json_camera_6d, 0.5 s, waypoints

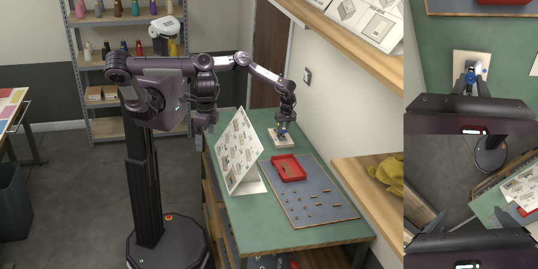R 13 16 1330, 1 84 55, 36 -51 78, 110. L 471 -23 2129, 0 83 55, -99 7 -10, 26. Base. Camera 1238, -1 -84 -55
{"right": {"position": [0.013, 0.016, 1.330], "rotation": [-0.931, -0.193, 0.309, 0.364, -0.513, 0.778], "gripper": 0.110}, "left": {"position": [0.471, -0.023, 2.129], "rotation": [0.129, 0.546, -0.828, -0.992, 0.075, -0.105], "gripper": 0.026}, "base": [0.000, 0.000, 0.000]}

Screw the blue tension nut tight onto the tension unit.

{"right": {"position": [0.013, 0.016, 1.330], "rotation": [-0.931, -0.193, 0.309, 0.364, -0.514, 0.777], "gripper": 0.110}, "left": {"position": [0.472, -0.023, 2.128], "rotation": [0.090, 0.545, -0.833, -0.996, 0.054, -0.072], "gripper": 0.041}, "base": [0.000, 0.000, 0.000]}
